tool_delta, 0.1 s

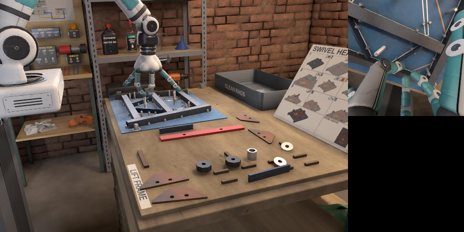R -112 289 1116, -6 100 2, -26 0 -97, 20, tips 0 -18 146, 113 -36 129, 11 15 147, -11 15 146, -113 -37 129. Base. Camera 394, -1 33 94, 100 4 0

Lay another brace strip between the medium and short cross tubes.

R522524490500502491501t500500500i500500500m500500500r500499500l501500500 B500500500
